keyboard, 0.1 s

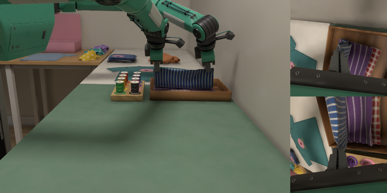R 50 215 1104, 5 82 56, -3 57 -82, 2. L 259 216 1098, 22 81 55, -2 56 -82, 3. Base. Camera 321, 0 29 96, 100 -1 0

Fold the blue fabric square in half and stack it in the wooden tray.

R> f5 s6 x2 L> f5 s6 x1
